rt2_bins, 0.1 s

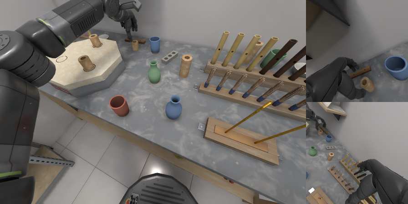R 463 -201 335, 0 0 -100, 100 0 0, 96, tips 15 -12 123, 21 106 124, 4 106 125, -13 107 122, -28 104 102. L 834 249 86, 21 0 -98, -98 0 -21, 63, tips 15 -8 124, 24 -85 126, 6 -86 125, -10 -41 66, -21 -40 59. Base. Camera 254 17 356, 54 15 -83, 18 -98 -7

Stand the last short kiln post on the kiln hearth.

0 128 128 128 128 128 128 0 128 128 128 128 128 128 128 128 128 128 128 128 128 128 128 127 128 122 128 128 128 103 128 124 128 128 132 128 128 132 128 128 128 128 128 128 128 128 128 128
